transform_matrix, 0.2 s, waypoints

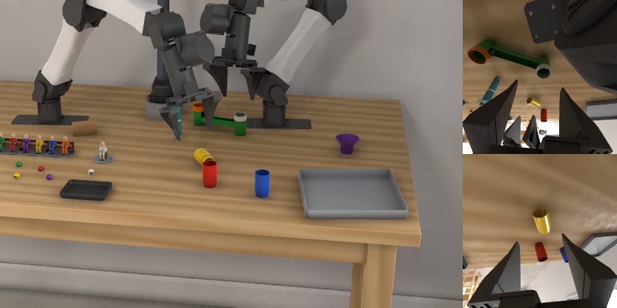R 318 108 82, 27 30 -92, -41 90 17, 75. L 126 209 106, 28 -9 -96, 41 91 4, 75. Camera 1973 258 768, -91 -3 -41, -4 100 0
right matrix: -0.870 -0.410 0.274 0.318 -0.330 0.896 0.296 0.108 -0.367 0.167 -0.915 0.082; gripper: 0.075
left matrix: -0.865 0.414 0.282 0.126 0.406 0.909 -0.090 0.209 -0.294 0.037 -0.955 0.106; gripper: 0.075

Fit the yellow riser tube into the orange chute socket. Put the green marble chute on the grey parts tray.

right matrix: -0.884 -0.404 0.235 0.330 -0.325 0.893 0.312 0.124 -0.336 0.199 -0.921 0.077; gripper: 0.063
left matrix: -0.887 0.402 0.228 0.131 0.406 0.913 -0.029 0.210 -0.220 0.067 -0.973 0.102; gripper: 0.067
